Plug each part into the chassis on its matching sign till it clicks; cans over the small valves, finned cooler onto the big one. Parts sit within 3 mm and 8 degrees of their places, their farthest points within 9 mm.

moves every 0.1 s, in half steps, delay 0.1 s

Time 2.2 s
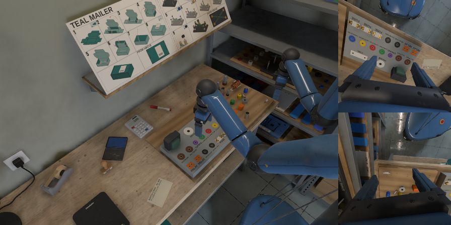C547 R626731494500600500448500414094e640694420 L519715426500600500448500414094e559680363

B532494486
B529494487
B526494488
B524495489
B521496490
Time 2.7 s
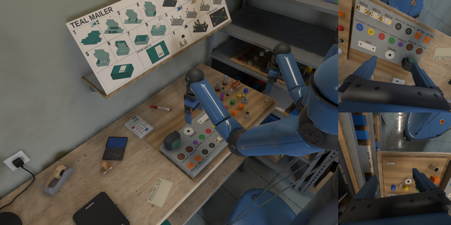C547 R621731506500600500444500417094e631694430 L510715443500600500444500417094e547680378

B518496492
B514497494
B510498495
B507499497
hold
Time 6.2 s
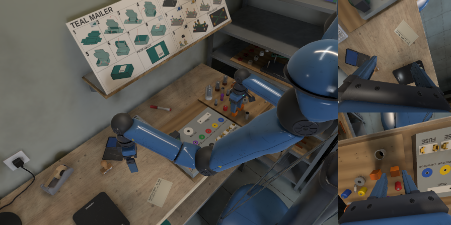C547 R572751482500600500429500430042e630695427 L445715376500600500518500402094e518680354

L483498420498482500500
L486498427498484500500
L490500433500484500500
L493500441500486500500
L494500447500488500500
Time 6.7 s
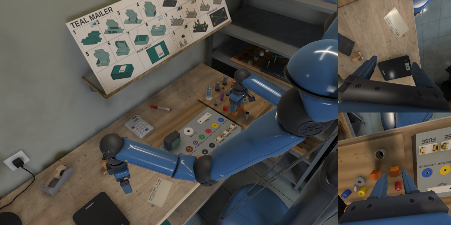C547 R572751482500600500429500430042e630695427 L441715356500600500534500406094e516680346

L496500455500490500500
L499500464498492500500
L500498476498494500500
L499498486
hold
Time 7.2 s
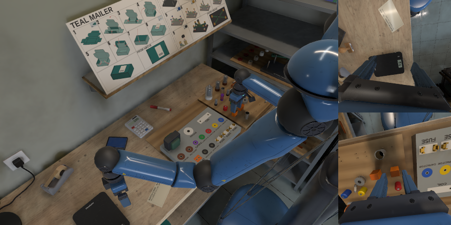C547 R572751482500600500429500430042e630695427 L440715346500600500541500409094e516680343

hold
hold
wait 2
R500512500
R500526500
R500532498
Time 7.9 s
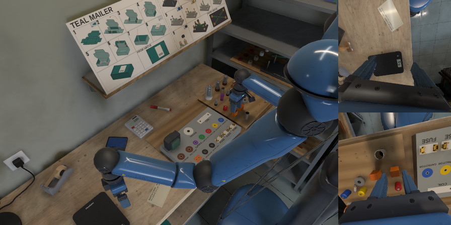C547 R572753482500600500429500430042e630695427 L440715345500600500541500409094e516680343

R500532498500500500493
R500528500
R500520500
R500510500
hold
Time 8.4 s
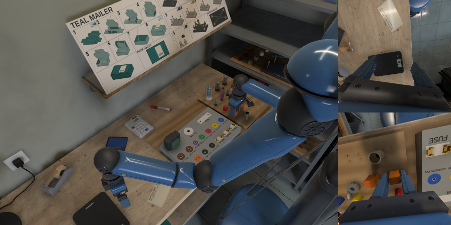C547 R572760482500600499429500430035e630695427 L440715345500600500541500409094e516680343

hold
R500498500502500500466
hold
R500500500500500500500
hold
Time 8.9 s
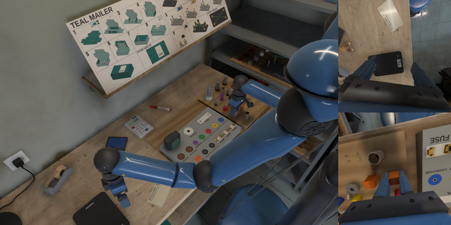C547 R572760482500600500429500430026e630695427 L440715345500600500541500409094e516680343

hold
hold
R500486500
R498470498
R491458487
R480450472
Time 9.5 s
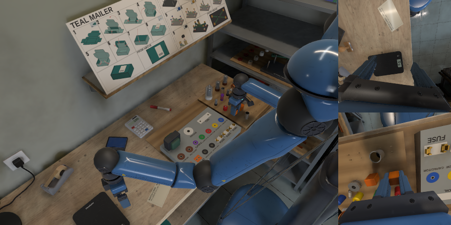C547 R572756481500600500429500430026e630695427 L440715345500600500541500409094e516680343

R462450451
R444456429
R431466414
R426474405
R422480403
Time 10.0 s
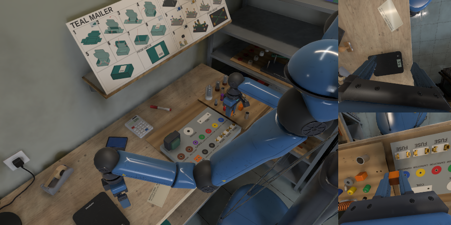C547 R558744463500600501429501430026e628695429 L440715345500600500541500409094e516680343

R420486401
R420490401
R420494399
R420496399
R420500399
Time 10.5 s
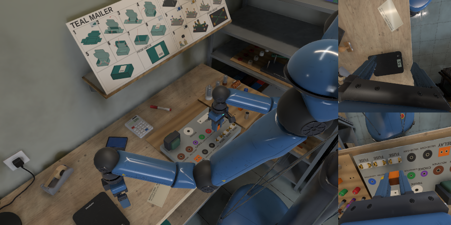C547 R536741436501600501429501430026e613693429 L440715345500600500541500409094e516680343

R420504399
R420506401
R422508405
R427512412
R442516427
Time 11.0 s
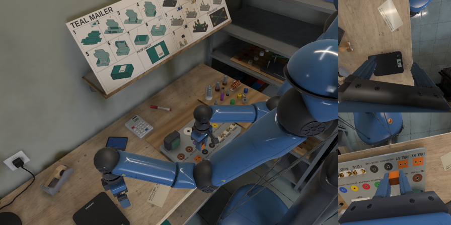C547 R515743409501600501429501430026e591686421 L440715345500600500541500409094e516680343

R455516444
R471516465
R485514483
R495508494
hold
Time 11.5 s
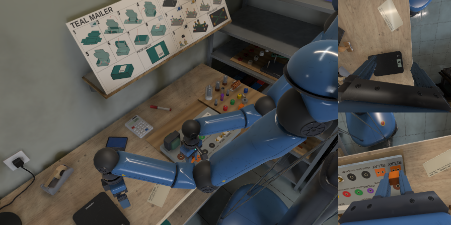C547 R506747398500600500429500430026e583682417 L440715345500600500541500409094e516680343

hold
hold
hold
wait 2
R500508500
R498516498
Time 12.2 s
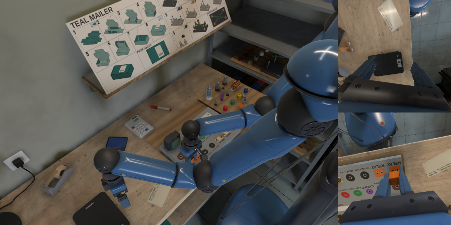C547 R506748398500600500429500430026e583681417 L440715345500600500541500409094e516680343

R498516498
R500514500
R500514500
R500514500
R500514500
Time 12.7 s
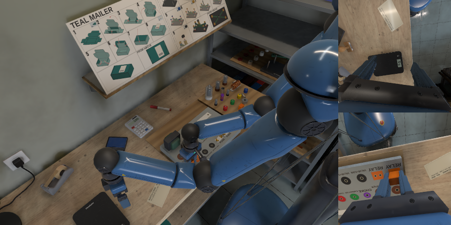C547 R505752398500600500429500430026e582681417 L440715345500600500541500409094e516680343

R500520500
R502528502
R502532502
R502538502
R502540502
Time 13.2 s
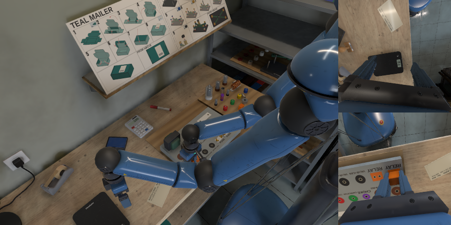C547 R505753398500600500429500430026e581680417 L441714345500600500541500409094e516680343

R502540502
hold
hold
hold
R502518502500500500510
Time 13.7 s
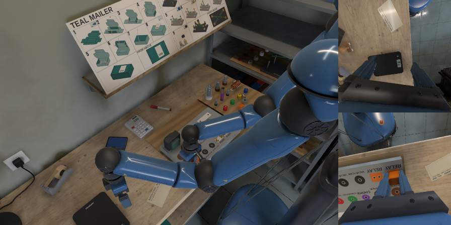C547 R505754398500600500429500430026e580680417 L441715345500600500541500409094e516680343

R502504502500500500511
R502500502
hold
hold
R502498500
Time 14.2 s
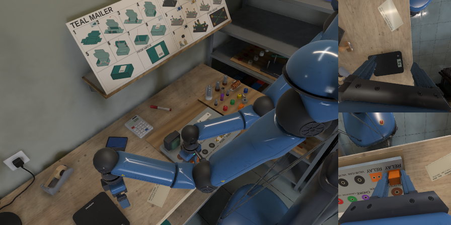C547 R505755398500600500429500430037e582681417 L439715345500600500541500409094e516680343

hold
R498498500
R498486500
R500470500
R506456504
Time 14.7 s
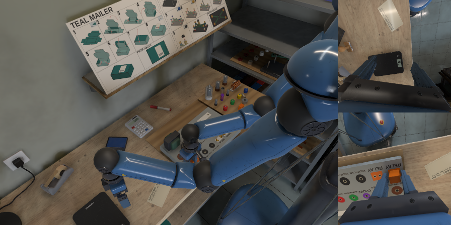C547 R505751398500600500429500430037e582681417 L439715345500600500541500409094e516680343

R513448513
R526448530
R538452547500500500505
R553462563
R564472576
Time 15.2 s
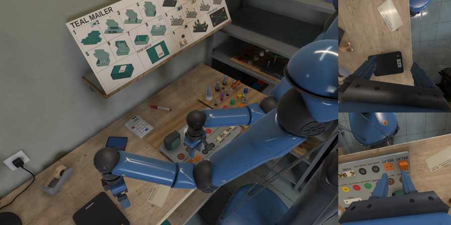C547 R513737408499600500429500430037e592687422 L440715345500600500541500409094e516680343

R573482588500500498500
R578490595
R580496597
R580502597
R580506597
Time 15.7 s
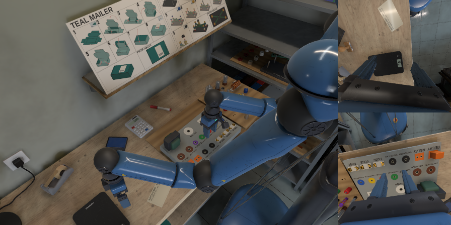C547 R534735433500600500429499430042e612693429 L440715345500600500541500409094e516680343

R580510597
R580514597
R580518597
R580520597
R578522597
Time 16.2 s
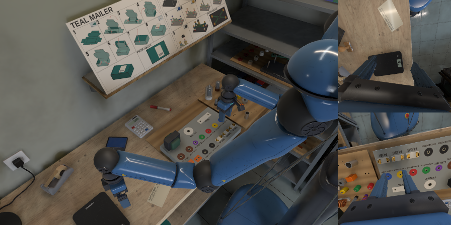C547 R556738460500600499429499430042e628695429 L440715345500600500541500409094e516680343

R578524597
R578526597
R575530591
R569532582
R556530569
